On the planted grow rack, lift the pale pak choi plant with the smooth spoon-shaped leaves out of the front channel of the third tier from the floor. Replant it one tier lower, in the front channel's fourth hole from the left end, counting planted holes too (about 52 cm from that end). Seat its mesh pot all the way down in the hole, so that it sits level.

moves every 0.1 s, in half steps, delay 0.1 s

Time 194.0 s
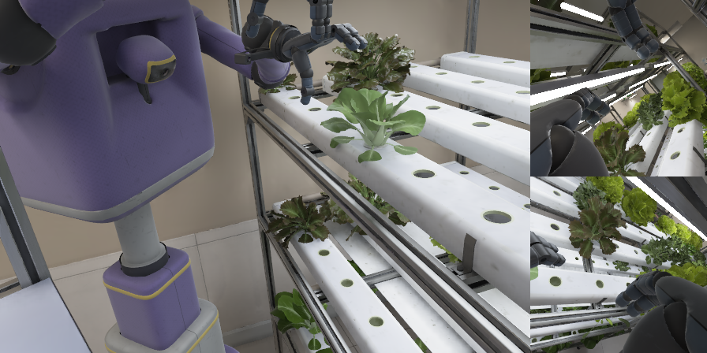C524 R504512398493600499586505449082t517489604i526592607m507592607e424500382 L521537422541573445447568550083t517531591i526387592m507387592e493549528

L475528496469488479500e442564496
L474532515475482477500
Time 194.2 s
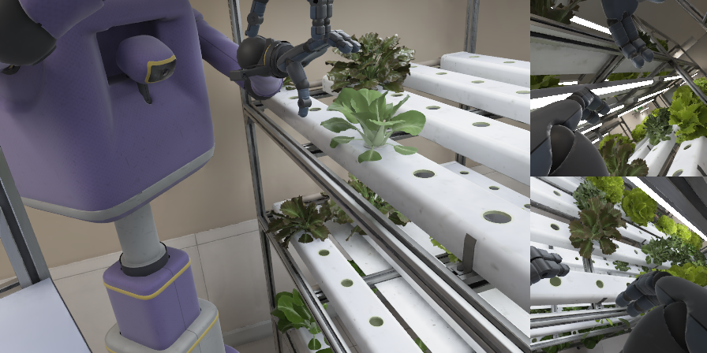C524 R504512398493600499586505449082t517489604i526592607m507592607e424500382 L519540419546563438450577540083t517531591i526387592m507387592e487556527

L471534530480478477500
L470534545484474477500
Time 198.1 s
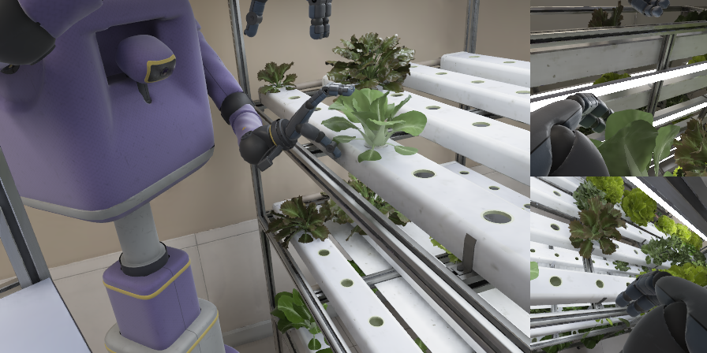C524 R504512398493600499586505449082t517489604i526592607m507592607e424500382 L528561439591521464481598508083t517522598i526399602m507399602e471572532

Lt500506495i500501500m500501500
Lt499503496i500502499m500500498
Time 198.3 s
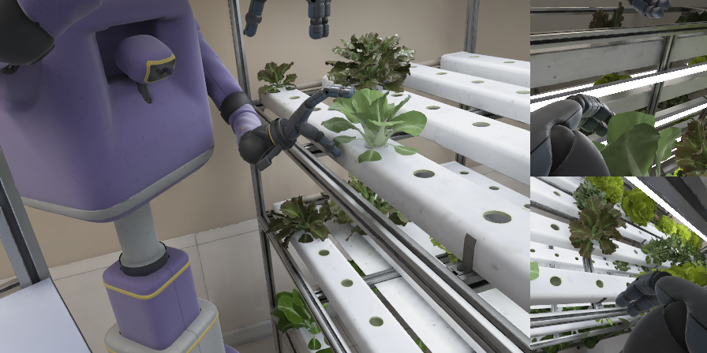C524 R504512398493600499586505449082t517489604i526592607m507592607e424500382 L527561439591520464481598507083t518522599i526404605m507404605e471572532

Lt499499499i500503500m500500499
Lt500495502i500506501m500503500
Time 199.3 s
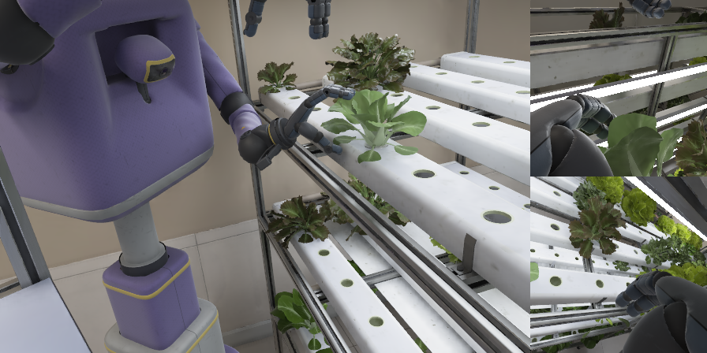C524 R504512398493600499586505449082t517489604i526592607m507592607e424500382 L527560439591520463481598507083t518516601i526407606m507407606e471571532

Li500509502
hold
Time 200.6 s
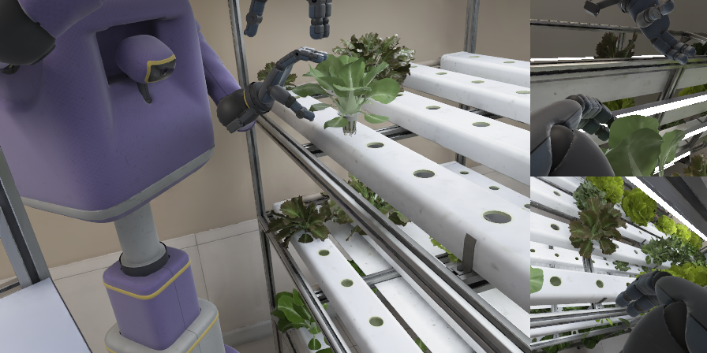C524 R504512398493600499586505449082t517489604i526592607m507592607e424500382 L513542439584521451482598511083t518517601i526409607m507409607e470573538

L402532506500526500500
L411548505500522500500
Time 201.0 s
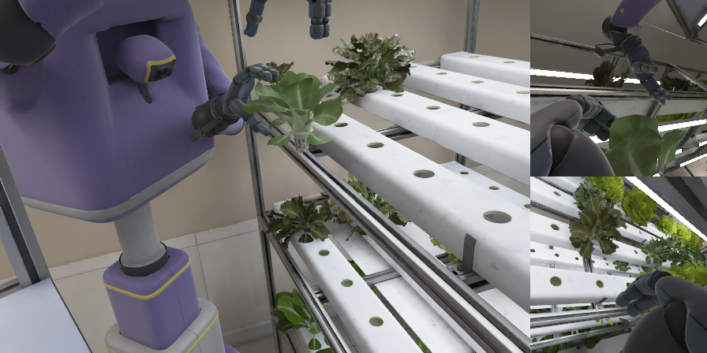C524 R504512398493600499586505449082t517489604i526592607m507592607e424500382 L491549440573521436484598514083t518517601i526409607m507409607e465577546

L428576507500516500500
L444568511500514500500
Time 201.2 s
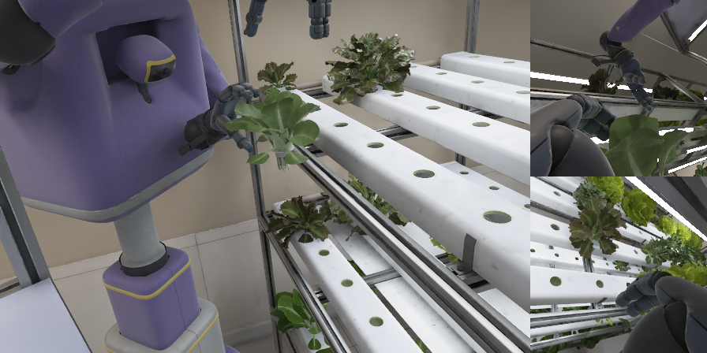C524 R504512398493600499586505449082t517489604i526592607m507592607e424500382 L483557441569521430486598515083t518517601i526409607m507409607e462578549

L464554514499510498500
L483534510499506498500
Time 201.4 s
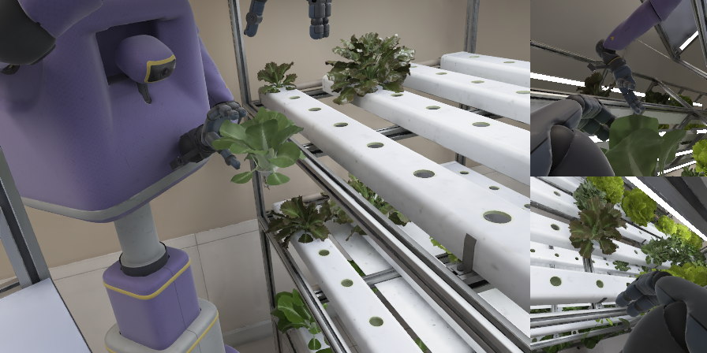C524 R504512398493600499586505449082t517489604i526592607m507592607e424500382 L476565442565521427486598515083t518517601i526409607m507409607e460579551

L493514504
hold
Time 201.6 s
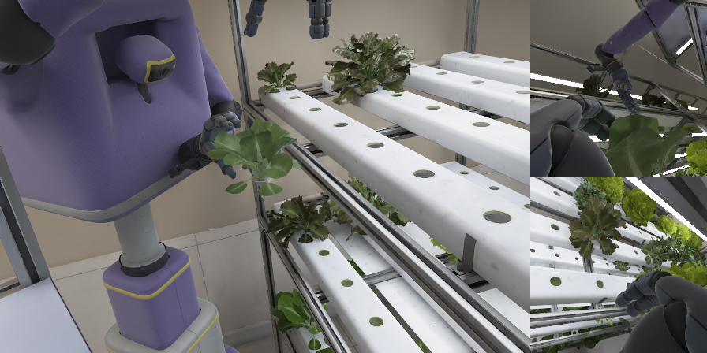C524 R504512398493600499586505449082t517489604i526592607m507592607e424500382 L474569443563520425487598515083t518517601i526409607m507409607e460579553

hold
hold
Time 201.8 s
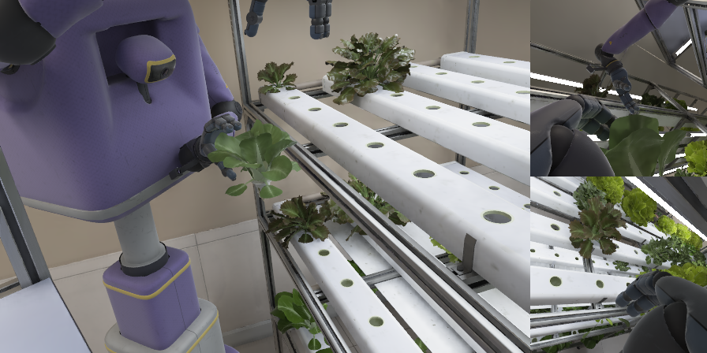C524 R504512398493600499586505449082t517489604i526592607m507592607e424500382 L474570443563520425487598515083t518517601i526409607m507409607e460579553

R497500502 L498500504
R497506502e496502498 L498506504e502508499
R497516502e495506496 L498516501e497520499
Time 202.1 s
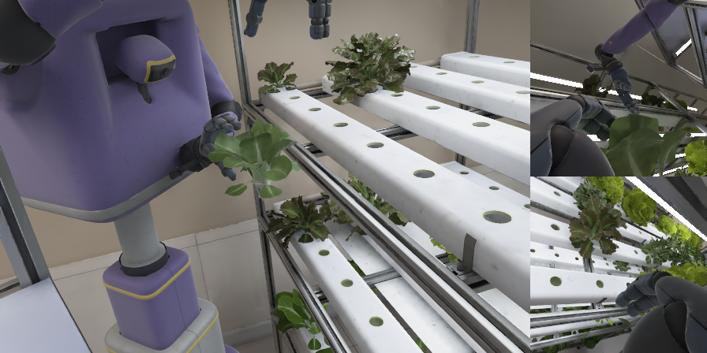C524 R504512398493600499586505449082t517489604i526592607m507592607e424500382 L474570443563520425487598515083t518517601i526409607m507409607e460579553

R498526501e496516498 L498526501e495532499
R499534503e496524498 L498532501e494540501
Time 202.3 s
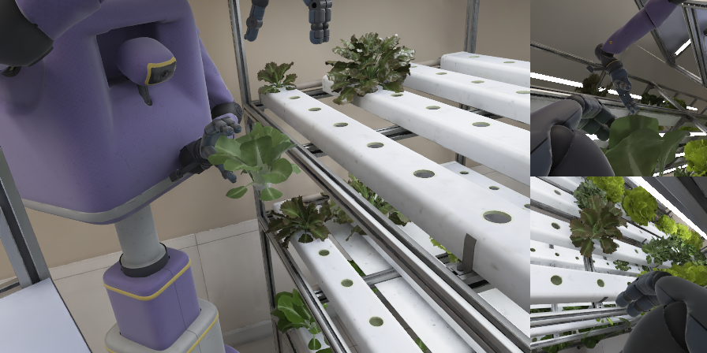C524 R504514398493600499586505449082t517489604i526592607m507592607e424501381 L474572443563520425487598515083t518517601i526409607m507409607e459581553

R498542501e496530498 L499540503e496544500
R497546502e495536496 L498548501500500500500e496544500
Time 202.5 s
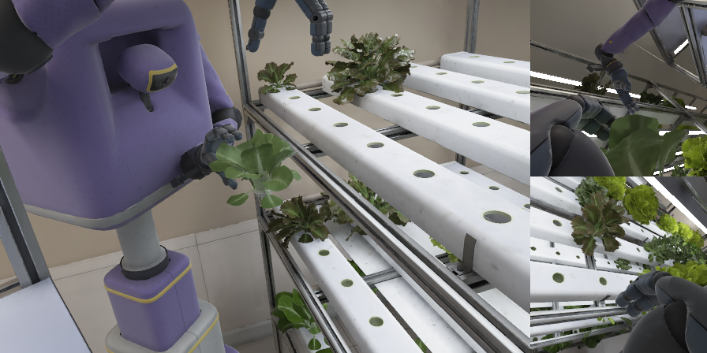C524 R504518398493600499586505449082t517489604i526592607m507592607e423503381 L474576443563520425487598516083t518517601i526409607m507409607e459586553

R497548502e495540496 L498550501e496544500
R498544504e499538498 L498542501e497544499
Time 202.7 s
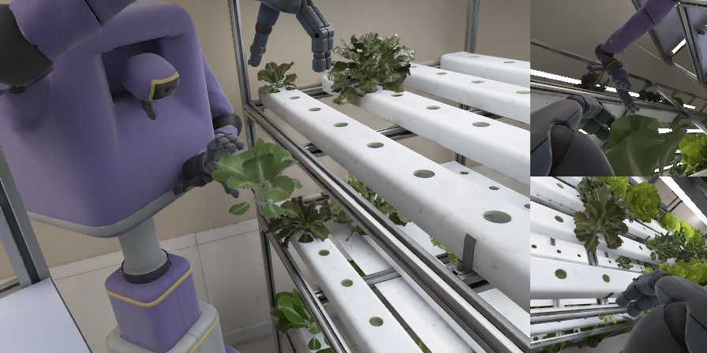C524 R504523398493600499586505449082t517489604i526592607m507592607e423507380 L474581443563520425487598516083t518517601i526409607m507409607e458590553

R498538504e500536500 L498538504e500544500
R498540501e499538498 L498542504e500544500
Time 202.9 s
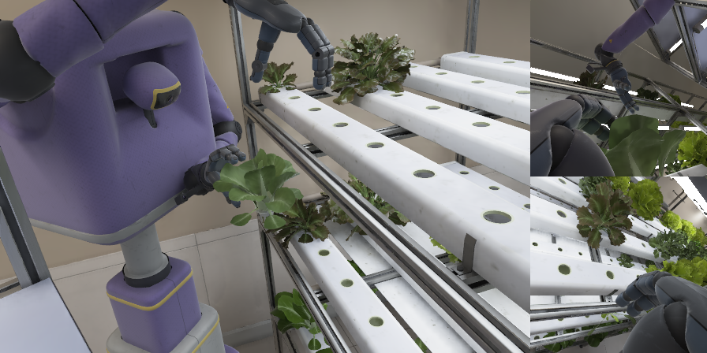C524 R504529398493600499586505449082t517489604i526592607m507592607e422511380 L474586443563521425487598516083t518517601i526409607m507409607e458595553

R498542501e499540498 L499544503e497544499
R497540502e499538498 L498540501e499544498
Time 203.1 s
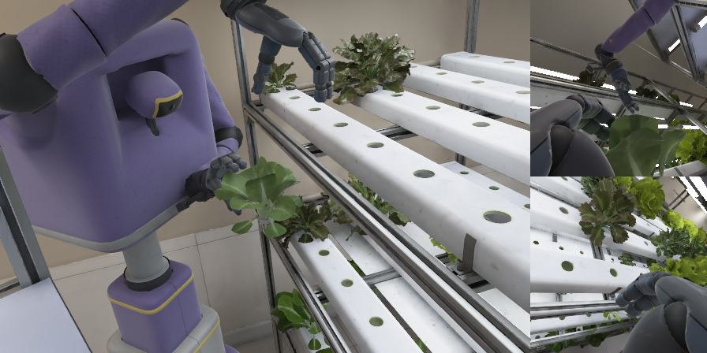C524 R504533398493600499586505449082t517489604i526592607m507592607e422515380 L474591443563521425487598516083t518517601i526409607m507409607e457600553

R497538502e501538497 L498538501e499544498
R498538501e502538499 L498536501500500500500e499542498
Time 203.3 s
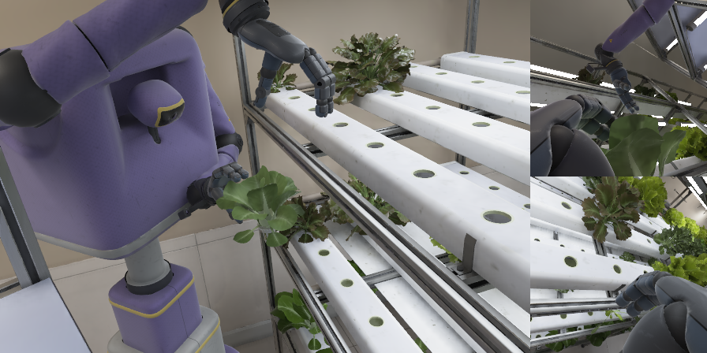C524 R504538398493600499586505449082t517489604i526592607m507592607e422519379 L474596443563521425487598516083t518517601i526409607m507409607e457605553

R499538503e502538499 L498536501e500542500
R499538503e501538497 L498538501e502542499
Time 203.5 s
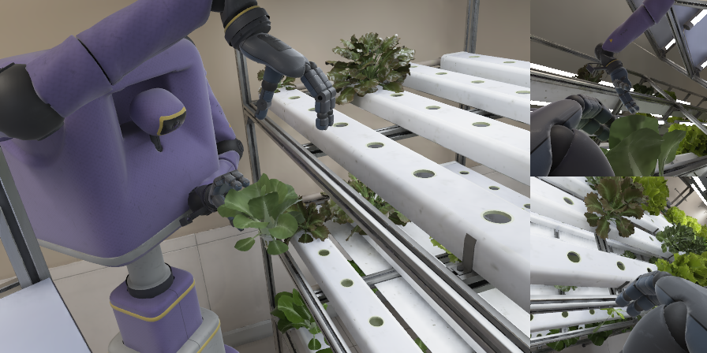C524 R504543398493600499586505449082t517489604i526592607m507592607e422523379 L474600443563521425486598516083t518517601i526409607m507409607e457609553

R497542502e501542497 L498542501e502544499
R497538502e501540497 L498540501e500544500
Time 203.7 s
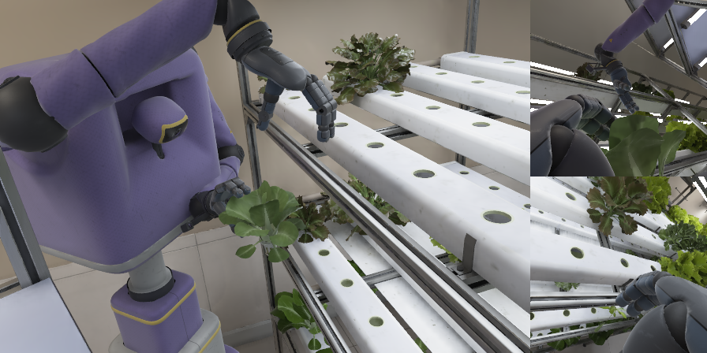C524 R504547398493600499586505449082t517489604i526592607m507592607e422527379 L474605443563521425486598516083t518517601i526409607m507409607e457614553

R499540503e501540497 L497540502e500544500
R499540503e502540496 L498540504e500544500
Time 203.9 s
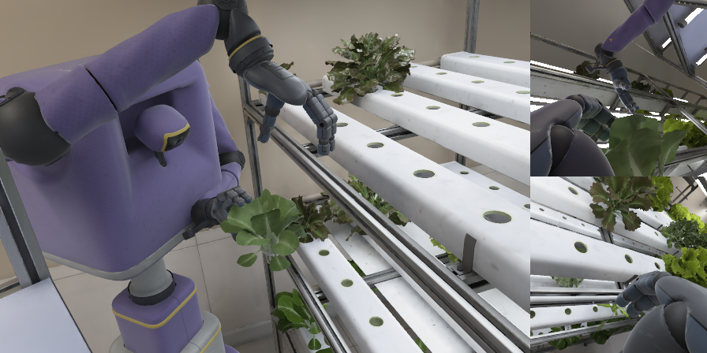C524 R504552398493600499586505449082t517489604i526592607m507592607e422532378 L474609443563521425486598516083t518517601i526409607m507409607e457619553

R497540502e502542496 L499540503e502544499
R497538502e502540496 L498538501e502544499
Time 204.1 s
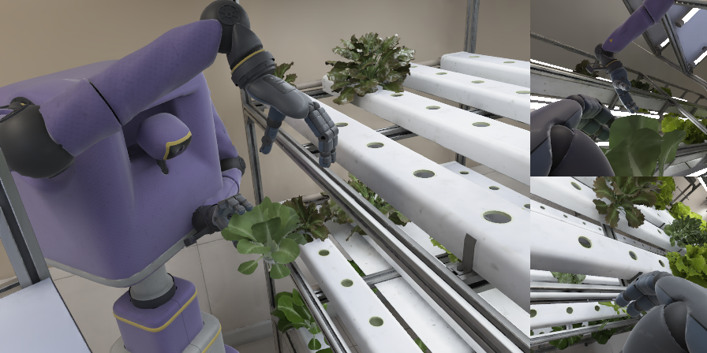C524 R504556398493600499586505449082t517489604i526592607m507592607e422536378 L474614443563521425486598516083t518517601i526409607m507409607e456624553

R498540501e502540496 L498540501e502544499
R499540503e502540496 L498540501e502544499
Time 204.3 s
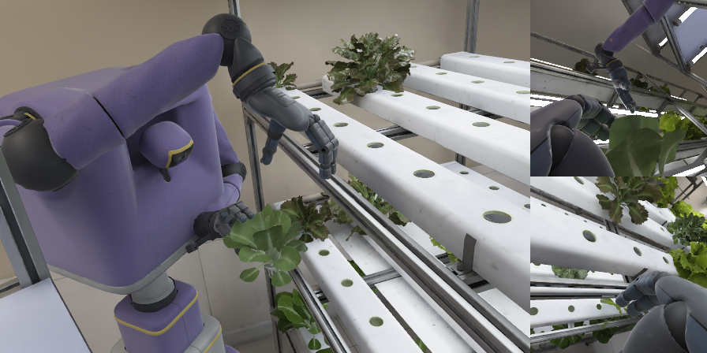C524 R504561398493600499586505449082t517489604i526592607m507592607e422540378 L474619443563521425486598516083t518517601i526409607m507409607e457628553

R498540504e502540496 L498540501e502544499
R497540502e501540495 L498540501e502544499
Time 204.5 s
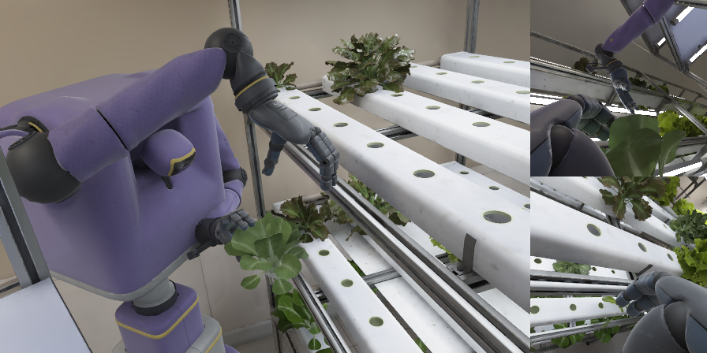C524 R504566398493600499586505449082t517489604i526592607m507592607e422545377 L474623443563521425486598516083t518517601i526409607m507409607e457633553

R497538502e501540495 L498538504e500544500
R498534501e504538495 L498534504e500544500
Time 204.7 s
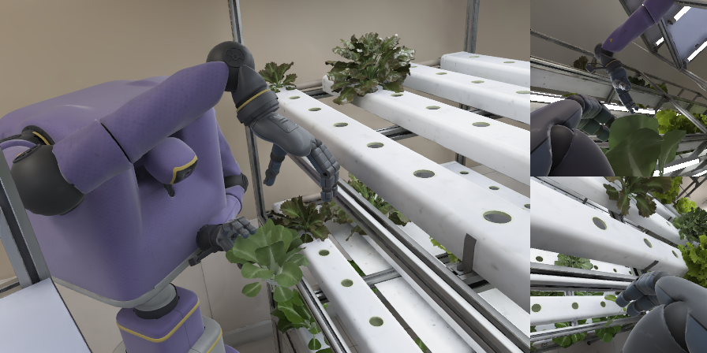C524 R504570398493600499586505449082t517489604i526592607m507592607e422549376 L474628443563521425486598516083t518517601i526409607m507409607e457638553

R497528502e505534497 L498530501e502544499
R497522502e502526496 L498522501e502536499
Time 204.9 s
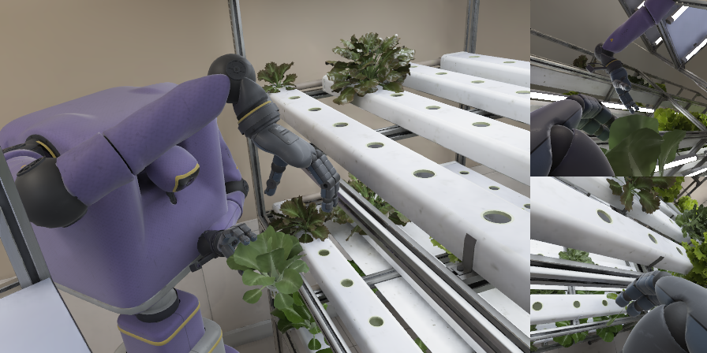C524 R504574398493600499586505449082t517489604i526592607m507592607e423553376 L474632443563521425486598516083t518517601i526409607m507409607e456643553

R498512504 L498512501e502520499
hold
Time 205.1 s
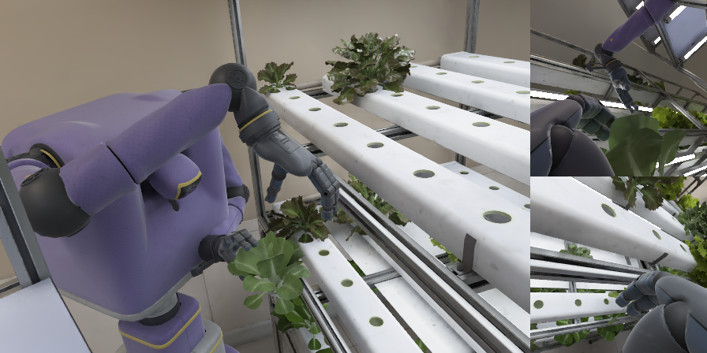C524 R504577398493600499586505449082t517489604i526592607m507592607e423556375 L474635443563521425486598516083t518517601i526409607m507409607e456647553

R498498504
hold
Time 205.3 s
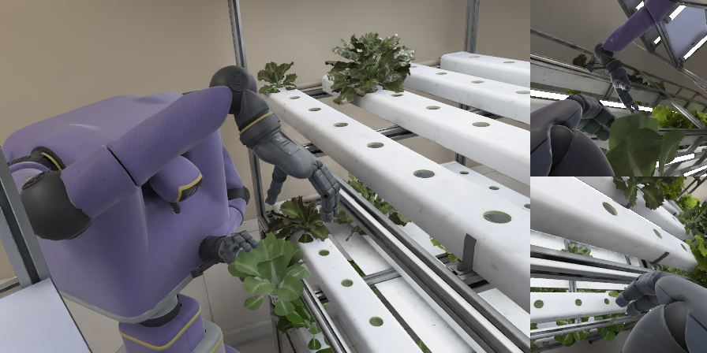C524 R504577398493600499586505449082t517489604i526592607m507592607e423556375 L474635443563521425486598516083t518517601i526409607m507409607e456648553

L499498503
hold
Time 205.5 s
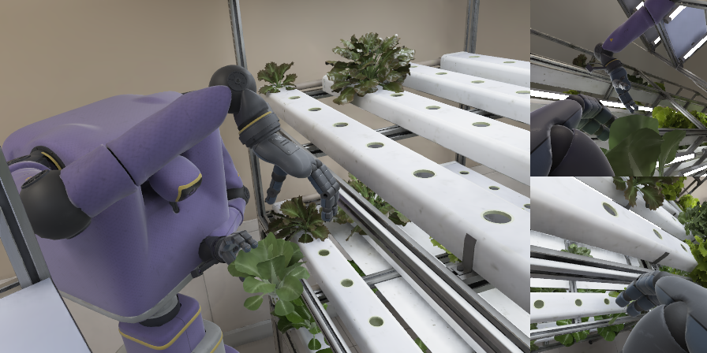C524 R504577398493600499586505449082t517489604i526592607m507592607e423556375 L474635443563521425486598516083t518517601i526409607m507409607e456648553

L500502504500498500500
L510514513500490500500
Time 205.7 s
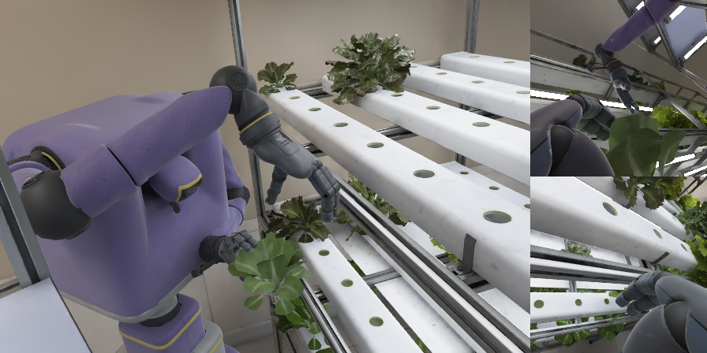C524 R504578398493600499586505449082t517489604i526592607m507592607e423556375 L474635443563521425486598516083t518517601i526409607m507409607e457648554

L521526525499482498500
L537538536499474498500
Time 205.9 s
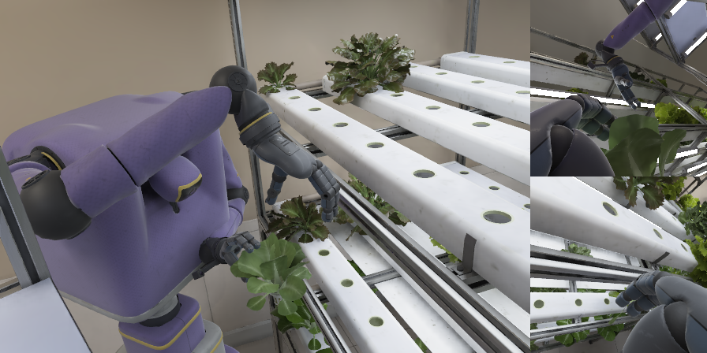C524 R504578398493600499586505449082t517489604i526592607m507592607e423556375 L476638445567521428486598515083t518517601i526409607m507409607e456648554

L550544547497468499500
L559540554497466499500
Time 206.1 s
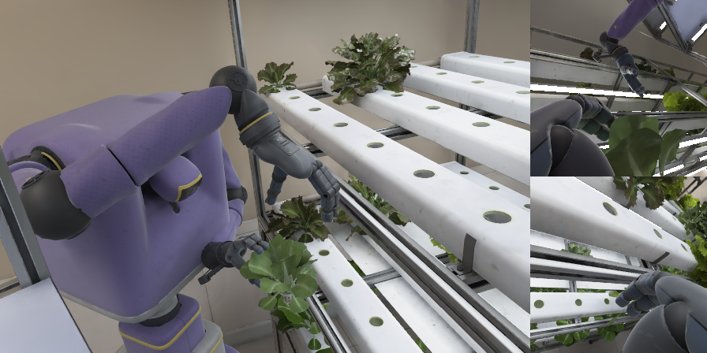C524 R504578398493600499586505449082t517489604i526592607m507592607e423556375 L481642449574520436485598513083t518517601i526409607m507409607e455648555

L564532555500468500500
L569524555500472500500
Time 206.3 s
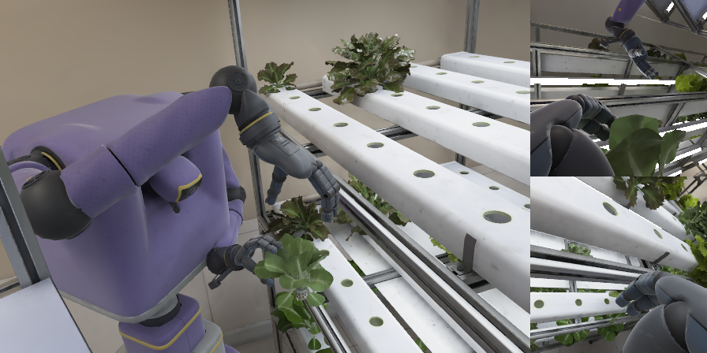C524 R504578398493600499586505449082t517489604i526592607m507592607e423556375 L488646455581519445484598511083t518517601i526409607m507409607e453648556

L574518556500476500500
L576512555500478500500
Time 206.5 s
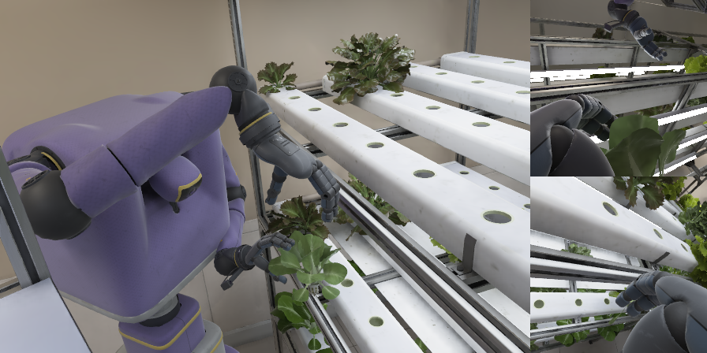C524 R504578398493600499586505449082t517489604i526592607m507592607e423556375 L496649461586520453483598509083t518517601i526409607m507409607e454648557

L574508552500480500500
L566506547500482500500
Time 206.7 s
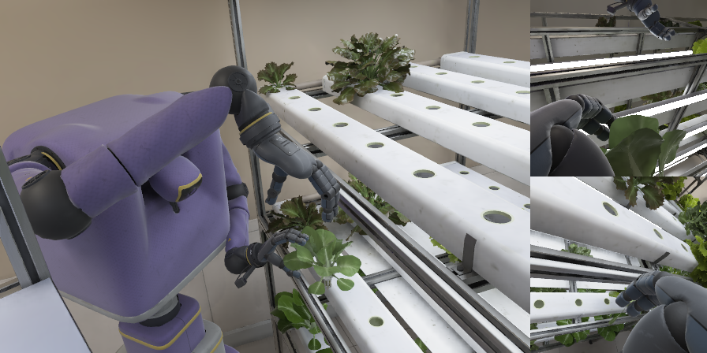C524 R504578398493600499586505449082t517489604i526592607m507592607e423556375 L504651467590520460482598508083t518517601i526409607m507409607e455647559

L557508539500486500500
L540510525500492500500
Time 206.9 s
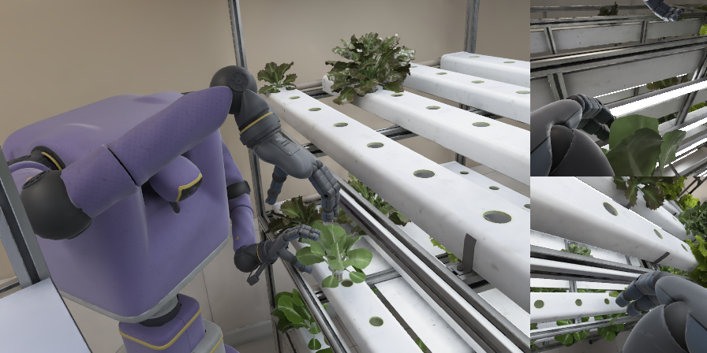C524 R504578398493600499586505449082t517489604i526592607m507592607e423556375 L511651472592520466481598507083t518517601i526409607m507409607e457647561

L526508513
L513504506500498500500
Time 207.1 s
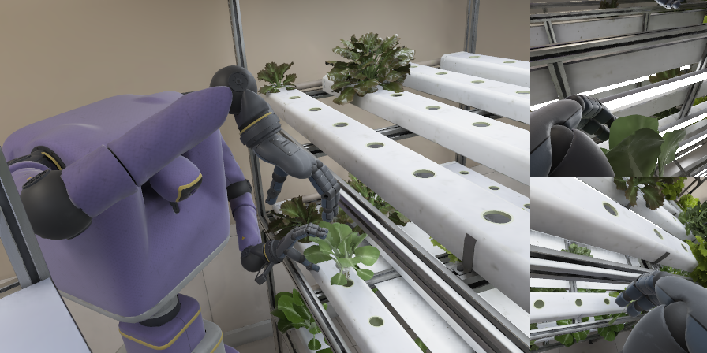C524 R504578398493600499586505449082t517489604i526592607m507592607e423556375 L515653474592520468481598506083t518517601i526409607m507409607e458646561

hold
hold
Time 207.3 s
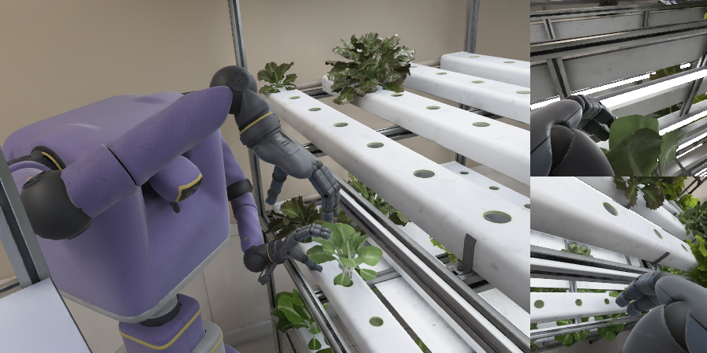C524 R504578398493600499586505449082t517489604i526592607m507592607e423556375 L517653475593520468481598506083t518517601i526409607m507409607e459646561

L496498500
hold
hold
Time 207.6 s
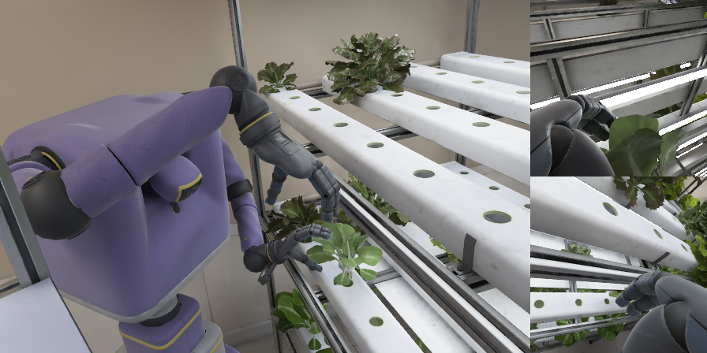C524 R504578398493600499586505449082t517489604i526592607m507592607e423556375 L516653475593520468481598506083t518517601i526409607m507409607e459646561

L497498499
hold
L497498499
hold
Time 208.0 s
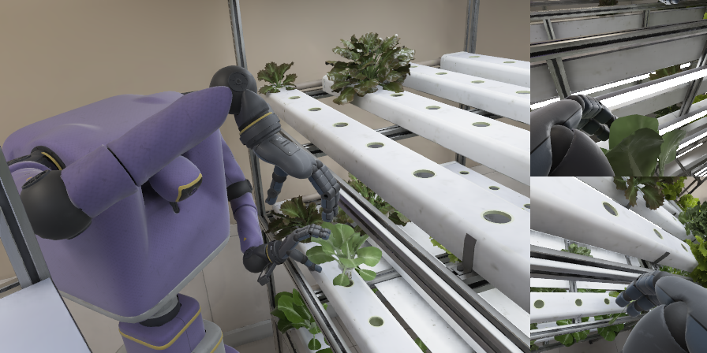C524 R504578398493600499586505449082t517489604i526592607m507592607e423556375 L516654474593520468481598506083t518517601i526409607m507409607e459646561

hold
hold
L499502503
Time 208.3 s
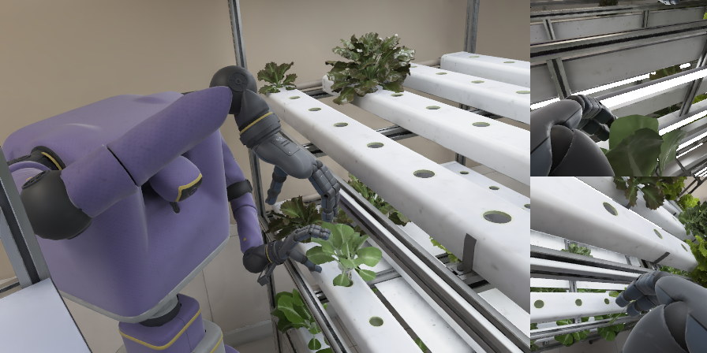C524 R504578398493600499586505449082t517489604i526592607m507592607e423556375 L516654474593520468481598506083t518517601i526409607m507409607e459646561

L499506503
L499508503
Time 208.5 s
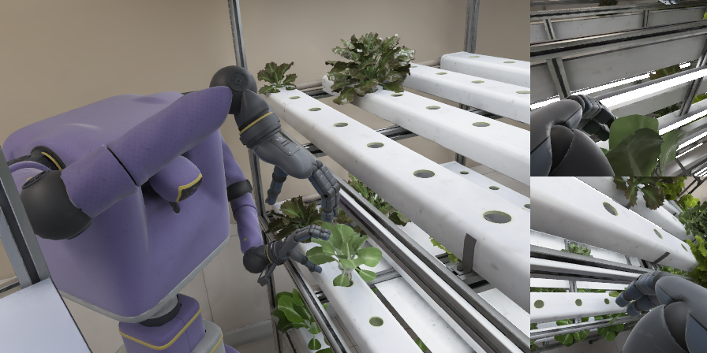C524 R504578398493600499586505449082t517489604i526592607m507592607e423556375 L516654474593520468481598506083t518517601i526409607m507409607e459646561

L498508501
L498510501
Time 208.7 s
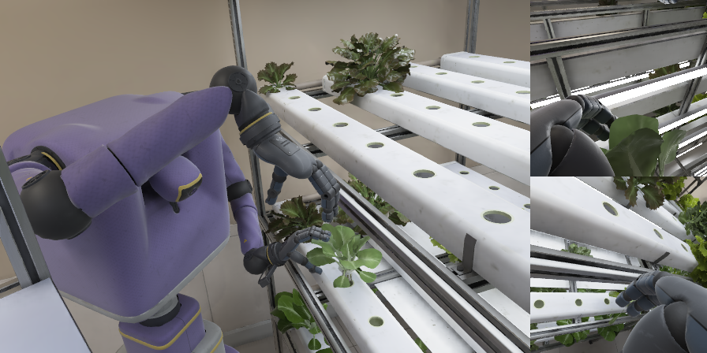C524 R504578398493600499586505449082t517489604i526592607m507592607e423556375 L516655475593520468481598506083t518517601i526409607m507409607e459646561

L497510502
L497508502
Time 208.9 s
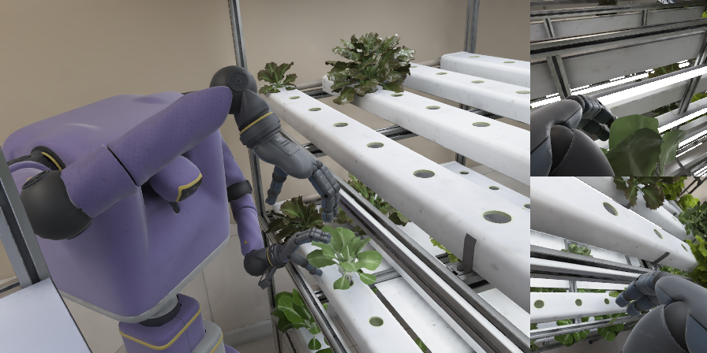C524 R504578398493600499586505449082t517489604i526592607m507592607e423556375 L516657475593520468481598506083t518517601i526409607m507409607e459646560

L497508499
L498508501
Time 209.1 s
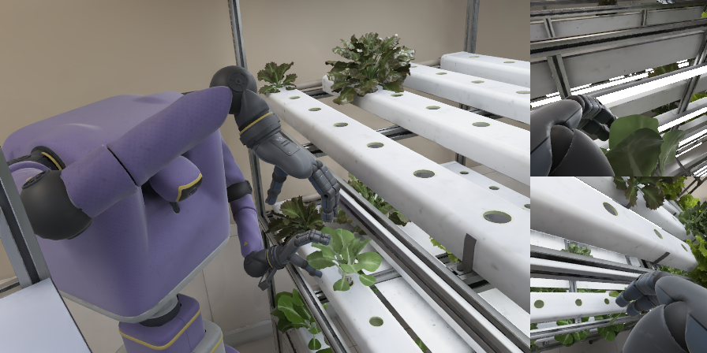C524 R504578398493600499586505449082t517489604i526592607m507592607e423556375 L516658475593520468481598506083t518517601i526409607m507409607e458646560

L498508501
L498510501
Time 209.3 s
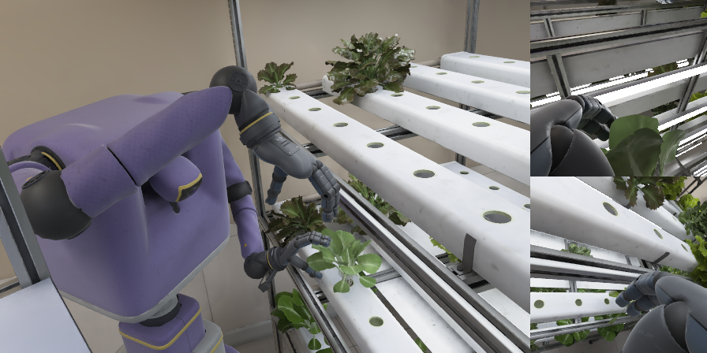C524 R504578398493600499586505449082t517489604i526592607m507592607e423556375 L516659475593520468481598506083t518517601i526409607m507409607e458646559

L498510501
L498508501
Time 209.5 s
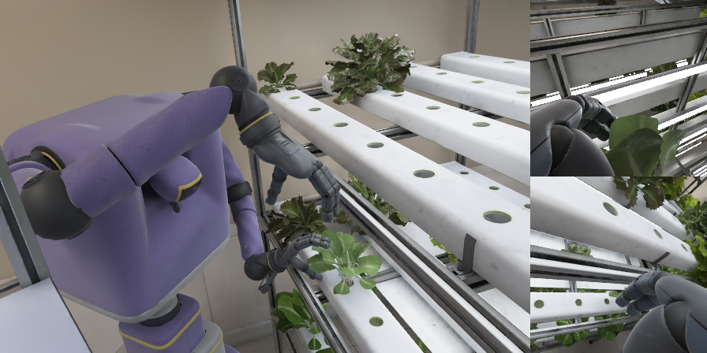C524 R504578398493600499586505449082t517489604i526592607m507592607e423556375 L516661475593520468481598506083t518517601i526409607m507409607e458647559

L498508501
L498510501
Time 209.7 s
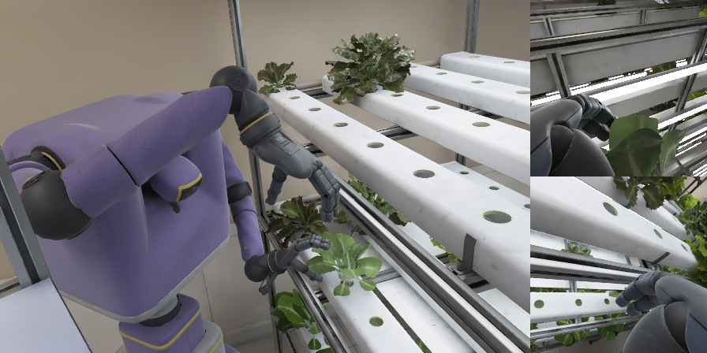C524 R504578398493600499586505449082t517489604i526592607m507592607e423556375 L516662475593520468481598506083t518517601i526409607m507409607e458647558

L498508501
L498508501
